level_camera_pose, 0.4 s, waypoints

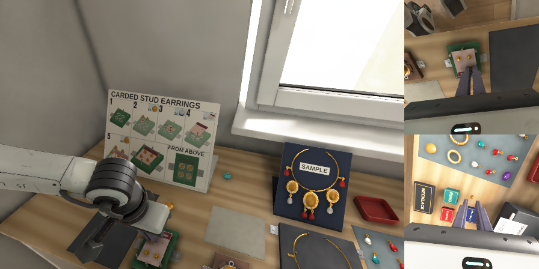R 622 457 86, 0 100 0, 12 0 99, 20. L -127 477 208, 4 99 13, -96 0 29, 7. Base. Camera 517, 0 60 80, 100 0 0
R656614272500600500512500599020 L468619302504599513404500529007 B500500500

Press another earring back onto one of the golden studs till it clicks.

R656614272500600500511500599020 L468620302504599513404500529000 B500500499
